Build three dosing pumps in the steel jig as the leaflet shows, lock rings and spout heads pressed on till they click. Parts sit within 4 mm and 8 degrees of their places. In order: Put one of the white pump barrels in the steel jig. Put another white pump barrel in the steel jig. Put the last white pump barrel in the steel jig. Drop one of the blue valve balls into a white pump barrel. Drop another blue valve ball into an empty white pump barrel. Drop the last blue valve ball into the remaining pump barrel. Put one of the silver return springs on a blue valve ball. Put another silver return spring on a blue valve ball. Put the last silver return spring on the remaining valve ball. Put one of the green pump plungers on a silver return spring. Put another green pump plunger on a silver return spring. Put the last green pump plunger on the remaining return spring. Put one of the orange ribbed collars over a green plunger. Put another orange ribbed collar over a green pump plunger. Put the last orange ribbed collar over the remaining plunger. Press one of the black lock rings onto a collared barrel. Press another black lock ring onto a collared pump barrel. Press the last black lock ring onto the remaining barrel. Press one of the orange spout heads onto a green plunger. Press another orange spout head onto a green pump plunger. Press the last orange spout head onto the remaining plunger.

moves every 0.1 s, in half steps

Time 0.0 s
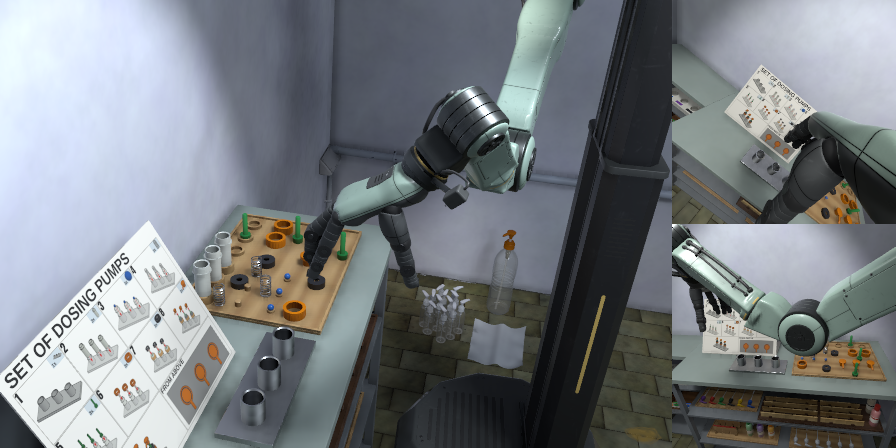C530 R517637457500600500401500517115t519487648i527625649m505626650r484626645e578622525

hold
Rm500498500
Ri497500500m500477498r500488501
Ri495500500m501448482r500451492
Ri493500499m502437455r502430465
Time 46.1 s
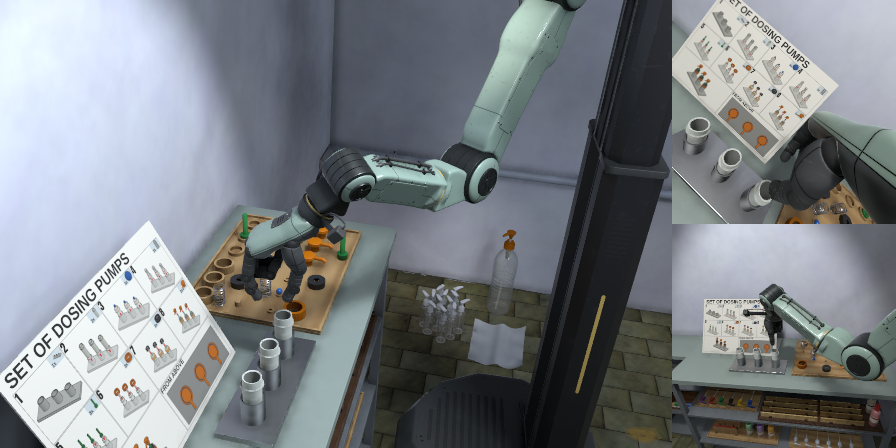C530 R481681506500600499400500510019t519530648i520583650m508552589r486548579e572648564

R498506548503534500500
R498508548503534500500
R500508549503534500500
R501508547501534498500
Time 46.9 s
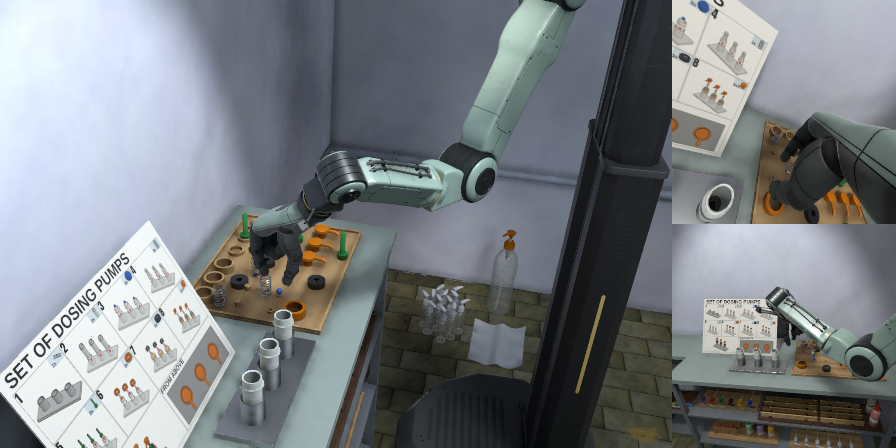C530 R481685527500600500419500559019t519530648i520583650m508552589r486548579e572649567

R500514544500534500500
R500516544500534500500
R500518544501534498500
R499520543501534498500
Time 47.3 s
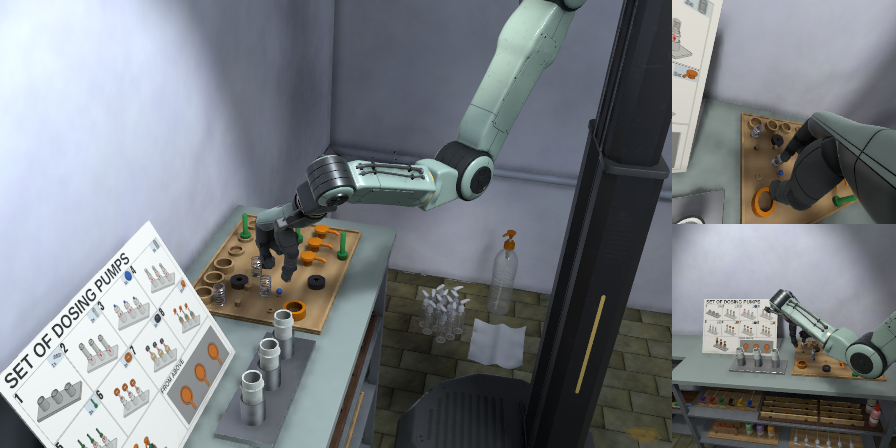C530 R481689537500600499437500578019t519530648i520583650m508552589r486548579e570649568

R497522542503534500500
R498524540502534501500
R499526539500534500500
R501530537500534500500
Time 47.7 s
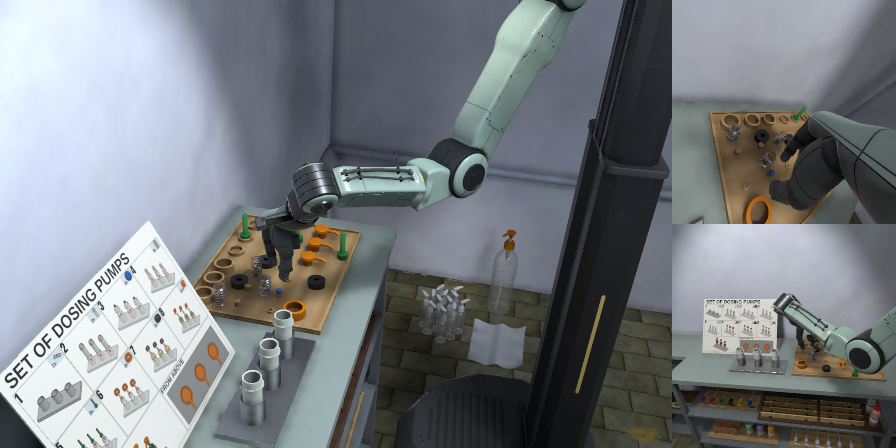C530 R481694546500600500460500592019t519530648i520583650m508552589r486548579e567648569

R501534533501534498500
R500538527501534498500
R499540522500532500500
R500536514500520500500
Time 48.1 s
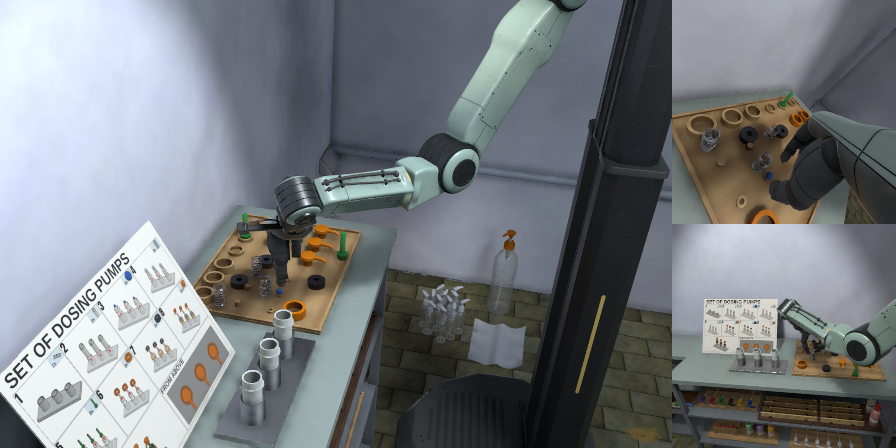C530 R481703552500600500485500599019t519530648i520583650m508552589r486548579e562645569

R500528507
R500514503
R500504500500500500500
hold
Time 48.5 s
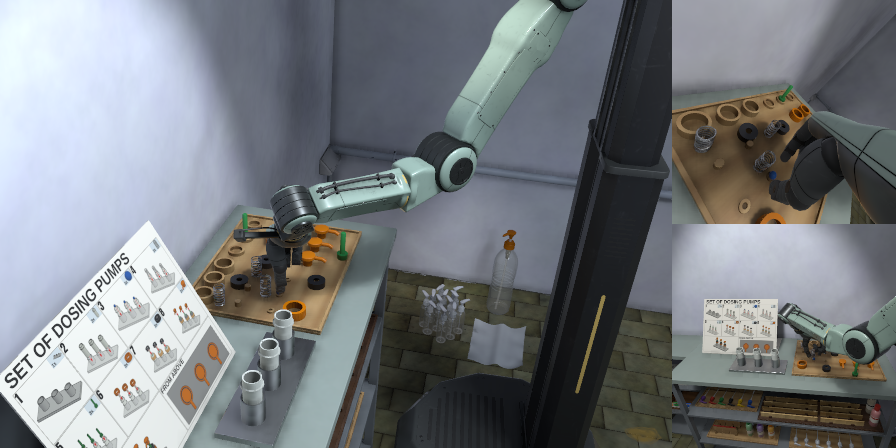C530 R481707553500600500488500599019t519530648i520583650m508552589r486548579e562645569

hold
R502512501t501501500i500498500
R502524501t500504500i500495500
R500526500t500504500i500495500
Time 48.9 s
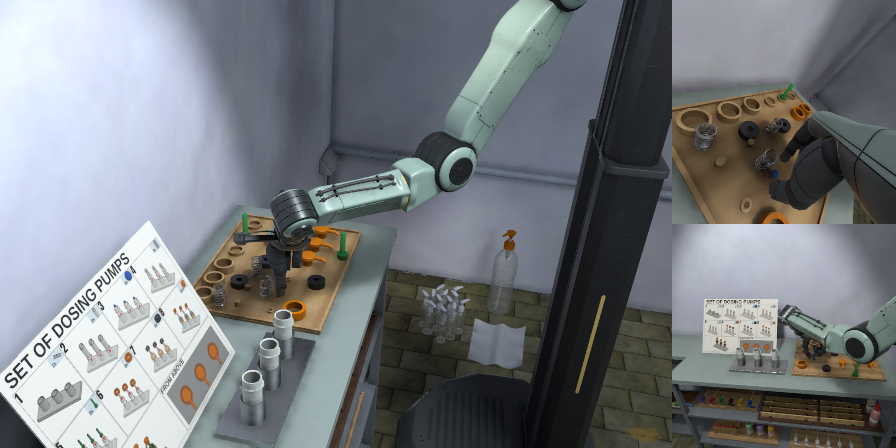C530 R481709553500600500488500599018t519530648i520582650m508552589r486548579e561644569

R498518499t500504500i500494500
R500512500t500503500i501494500
R500508500t500503500i501494500
Rt500503500i501494500
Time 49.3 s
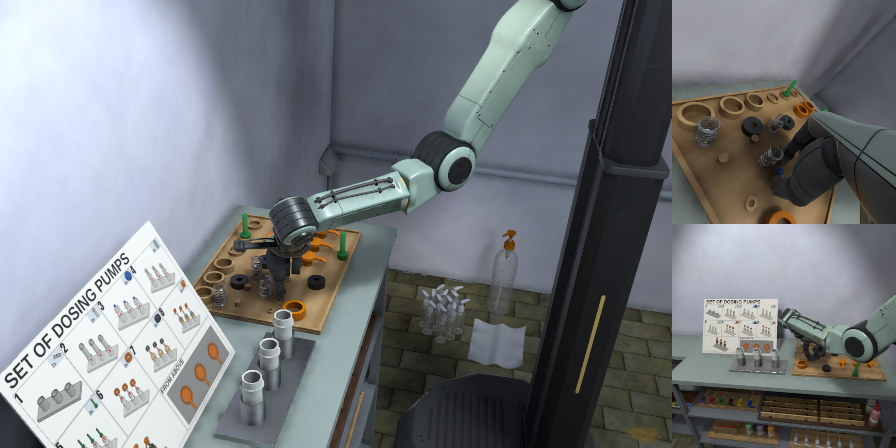C530 R481713553500600500488500599009t519535648i521574650m508552589r486548579e561644568

Rt500503500i500495500
Rt500504500i500494500
Rt500504500i501494500
Rt500499500i500498499
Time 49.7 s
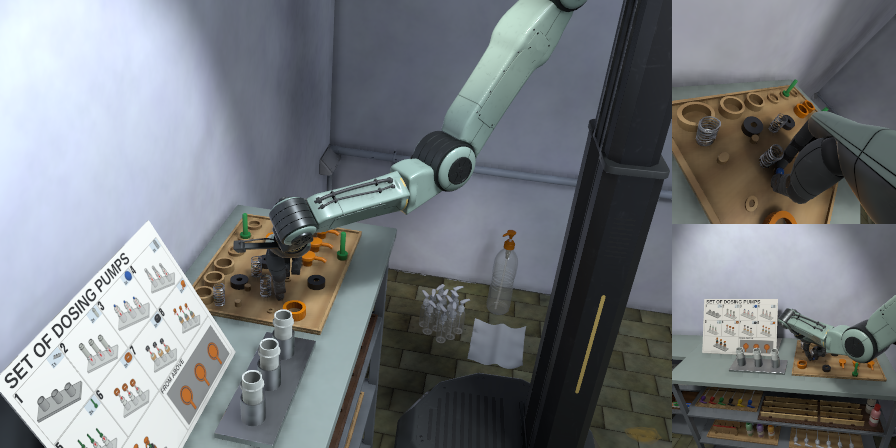C530 R481713553500600500488500599003t519539649i521569651m508552589r486548579e561644568

Rt500503499i501494498m500500499
Rt501508497i502491496m500500496r500500497
Rt502513496i502489496r500500496
Rt501512497m500500496
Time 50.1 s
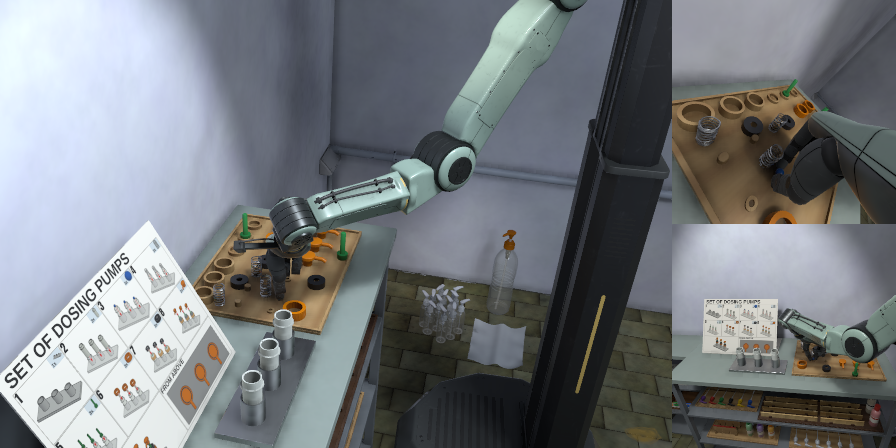C530 R481713553500600500488500599002t520539648i522566650m508553586r486548577e561644568

Rm500500496r500500497
R500496500m500500496r500500497
R500476500t502511497m500500496r500501497
R501454498500498500500m500500496r500501497
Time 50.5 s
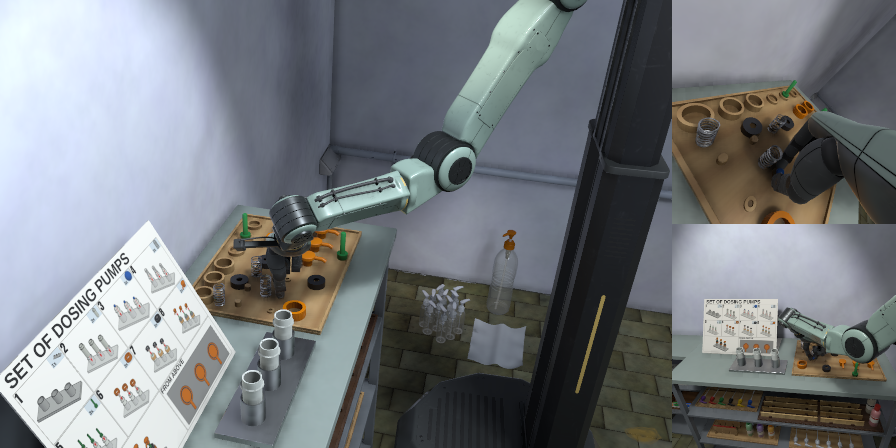C530 R481711553500600500488500599002t519539648i522566650m508553581r486549573e561644569

R502432487500490500500
R504420473500480500500m500500497r500501497
R505422447500474500500
R508434423500470500500m500501498r500501497
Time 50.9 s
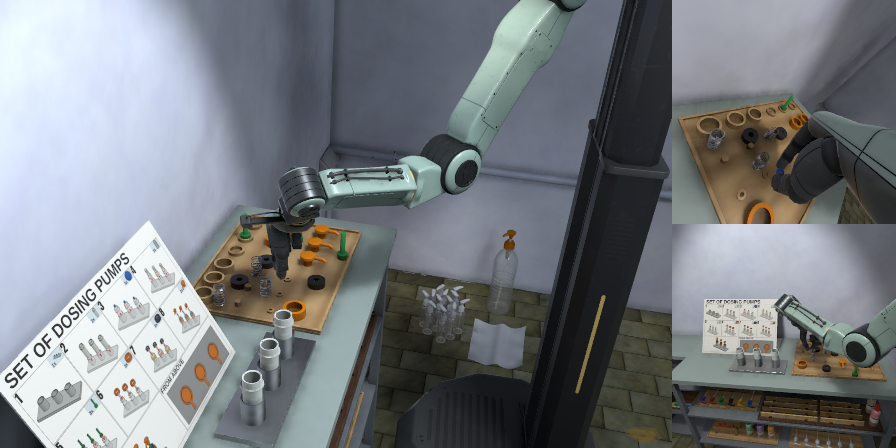C530 R482695547500600499475500597002t519539648i522566650m508553578r486550569e564645567

R510450407501470498500
R510464399501470498500m500501499r500502499
R511476395500470500500
R511486395499470502500
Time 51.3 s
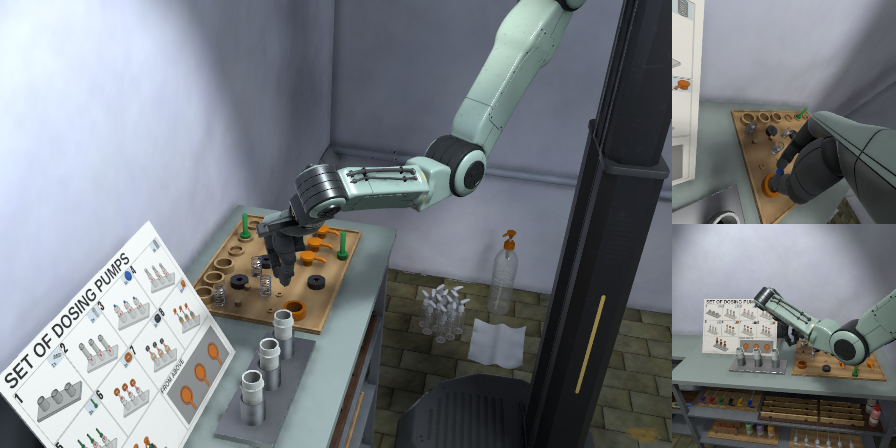C530 R484686525500600500453500588002t519539648i522566650m508554576r486552568e565641557

R512496408500474500500
R510506424498480499500
R504512449497488500500
R501516471
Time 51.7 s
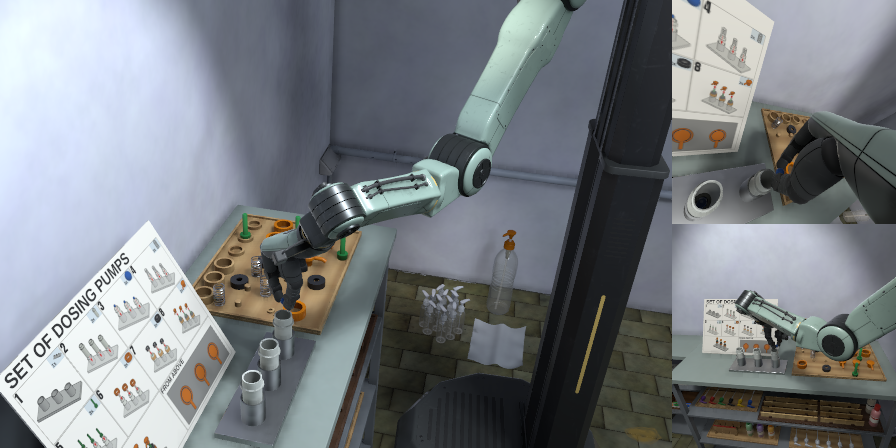C530 R486687508500600501440499580002t519539648i522566650m508554576r486552568e565637549

R501510488
R501504498
hold
hold
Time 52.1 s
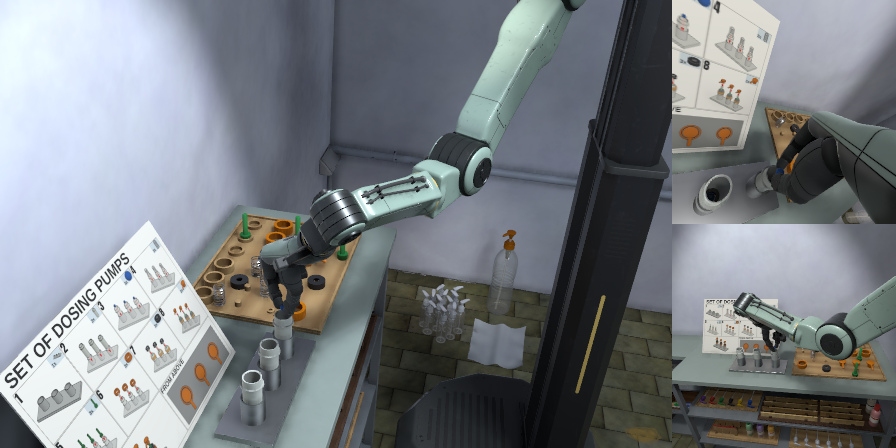C530 R486688507500600500440500580002t519539648i522566650m508554576r486552568e565636549

R498504499t502509498i501493498
R498506499t500503499i500498499
R498504499t500499500i500500499
Ri500500499
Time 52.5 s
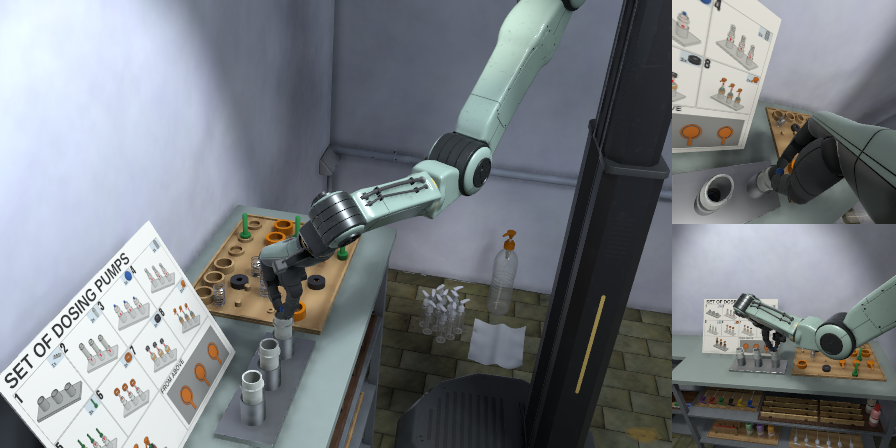C530 R485689506500600500440500580004t519538648i522568650m508554576r486552568e565636548

Rt500499500i500501500
Rt500499500
Rt500497500i500503500
R500498500t500494500i499509500m500499503r500498503
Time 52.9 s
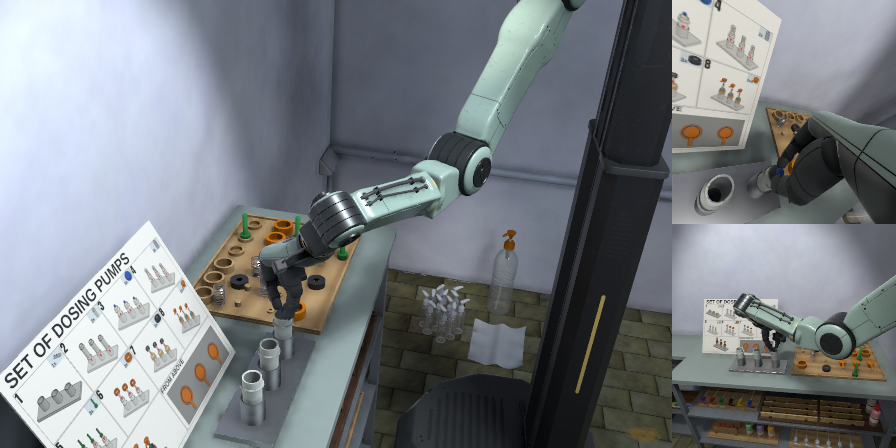C530 R485689506500600500440500580007t519536648i522569650m508554576r486552568e565636548

R498484503500496500500t500491500i498513500m500499504r500497507
R494468508500492500500t500489500i498514500m500499509r500497508
R480466525500484500500t500490500i498511500m500500506r500499507
R461474544500476500500t500495500m500501505r500500505
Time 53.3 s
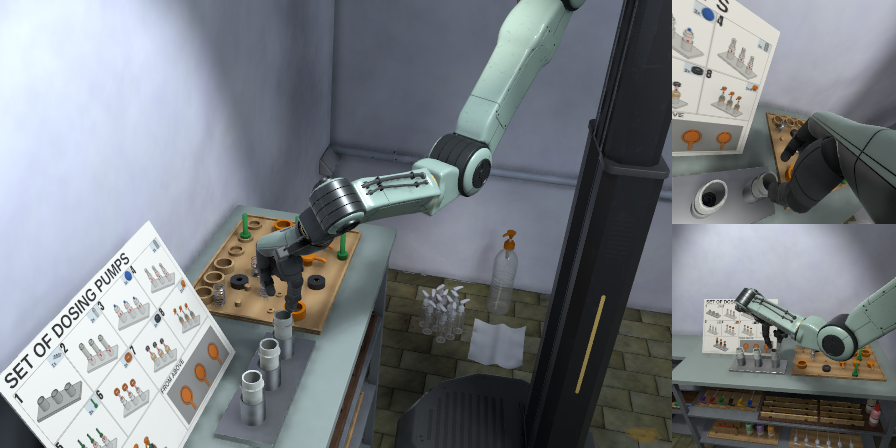C530 R484685508500600500437500577023t519526648i520583650m508553583r486549575e565638551

R447488558500472500500m500500503r500500503
R440500563500470500500t501501500i500501500m500500503
R439510565500468500500
R441516566500468500500m500500502
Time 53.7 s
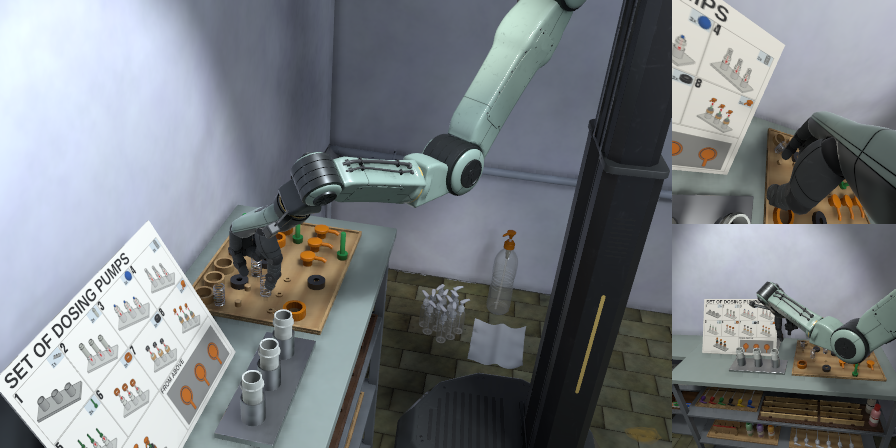C530 R472683520501600500421500562029t519523648i519588650m508553587r486549579e563642561

R442522564499468502500t500501500
R442528564500468503500r500500501
R444536561500470503500m500500501
R448542556499470502500
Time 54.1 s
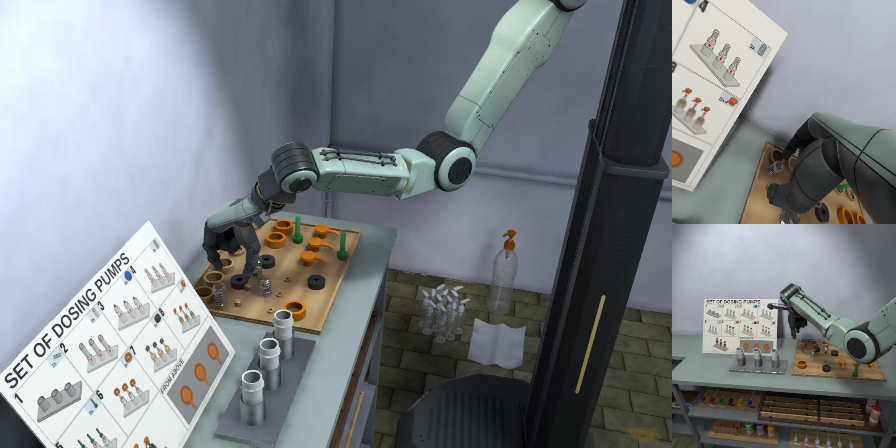C530 R458689536501600501407500538027t520524648i520588650m508553589r486549580e561645571

R458544546499474502500
R470544532499480502500
R483536517499488502500
R494526508
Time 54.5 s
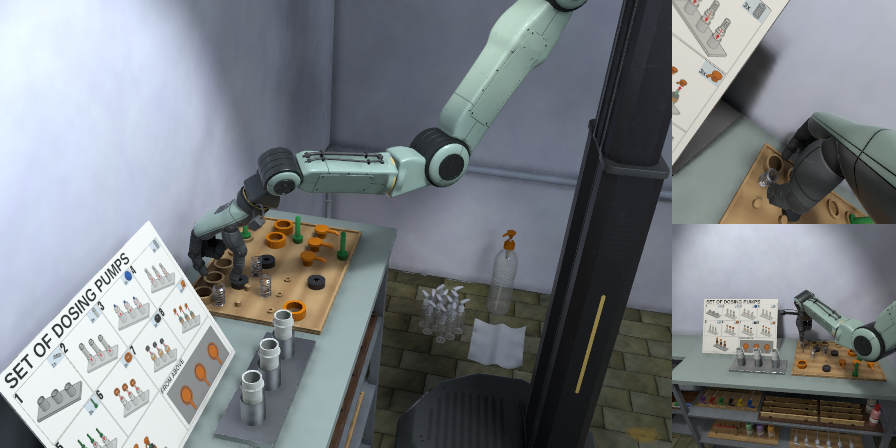C530 R451698544501600500403501523027t520524648i520588650m508553589r486549580e559646576

R499516502
hold
hold
hold
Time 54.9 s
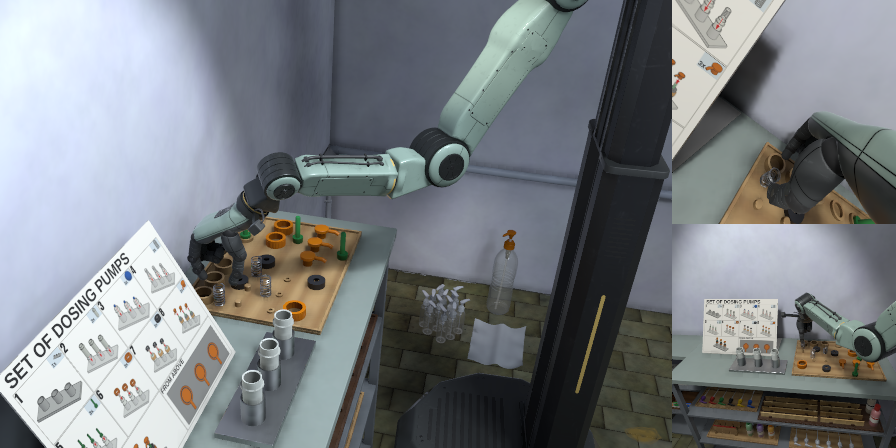C530 R451700544500600500403500523027t520524648i520588650m508553589r486549580e560646577

R499512502t500503500i500497500
R498524503t500504500i500496500
R498526503t500504500i500496500
R499518502t500504500i501496500
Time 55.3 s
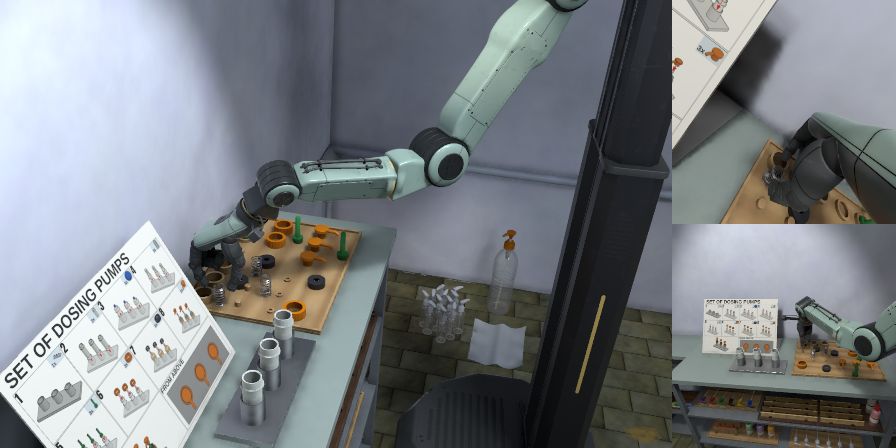C530 R450704545500600500403500523022t520528648i520585650m508553589r486549580e559646577

R500512500t500503500i501496500
R501508498t499503500i500496500
Rt500503500i500496500
R500500500t500504500i500496500
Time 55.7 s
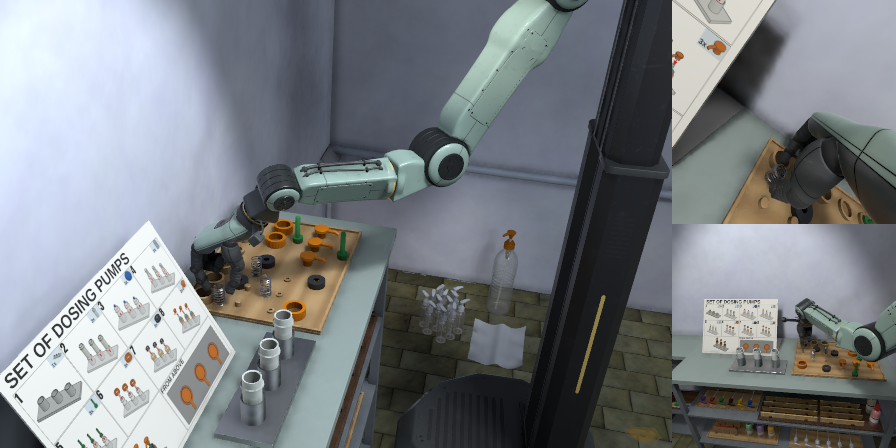C530 R450706544500600500403500523015t520532649i520580650m508553589r486549580e559646577

Rt500504500i500496500
Rt500504500i500496500
Rt500504500i501496500
Rt500504500i501496500
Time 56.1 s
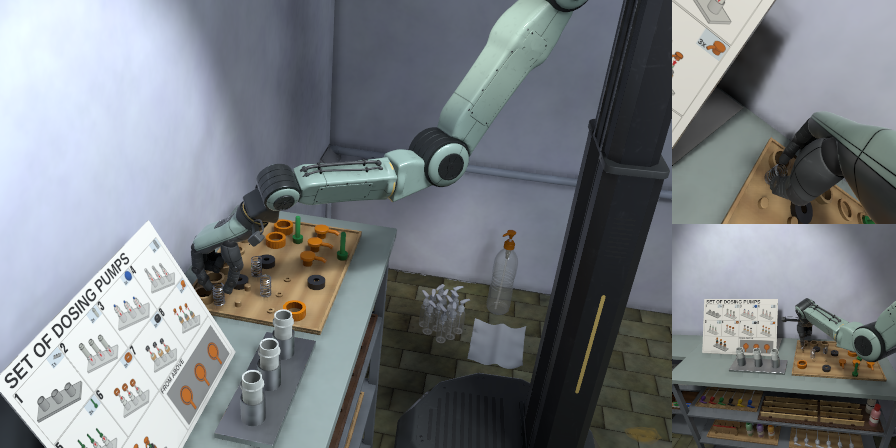C530 R450706544500600500403500523009t520536649i521576650m508553589r486549580e559646577

Rt500501500i500498500
Rt500505498i500494498m500500498r500500498
Rt501509497i501491497m500499496r500500496
Rt501511497i502490497
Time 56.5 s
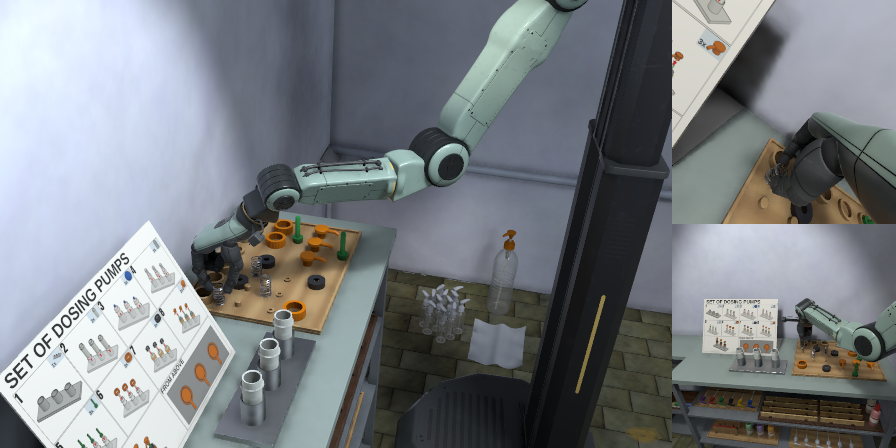C530 R450706544500600500403500523008t520536648i521574650m508553588r486549578e559646577

R500496500t501511497i502490497m500500496r500500496
R503482495500498500500t501511497m500500496r500500497
R508464486i501489497m500500496r500500497
R519452462500496500500t501511497m500500496r500501497
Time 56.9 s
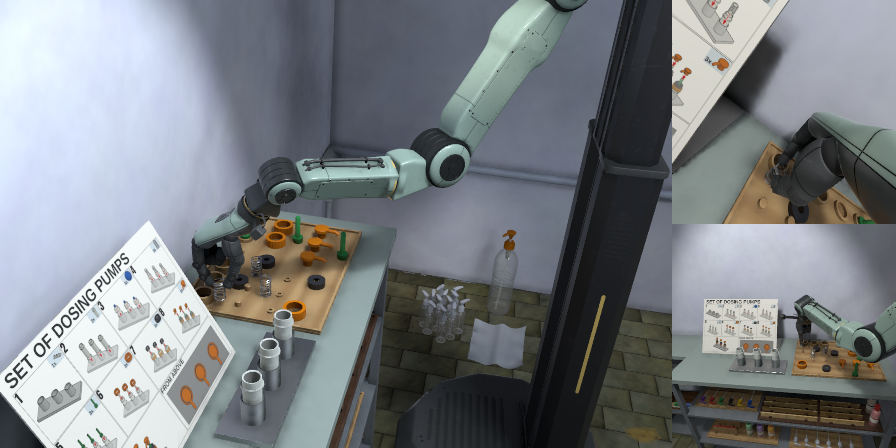C530 R451700542500600500402500522007t520537648i521574650m508552582r486549573e560646576

R531446439500494500500m500500496r500501497
R537450423500494500500m500500496r500501497
R539454415500494500500r500501497
R537458413501494498500m500501498r500501497
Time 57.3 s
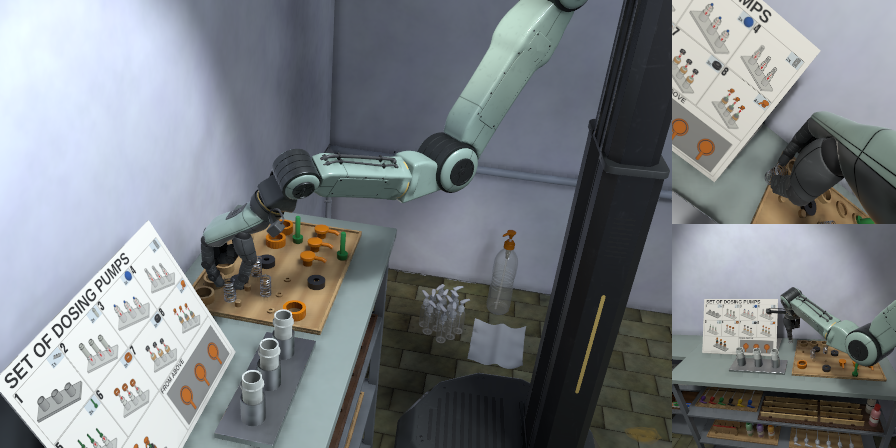C530 R460690525499600500401499517007t520537648i521574650m508552577r486550569e563646571

R535462412501496498500
R535464410498494499500
R533468408498494499500
R530470406500494500500
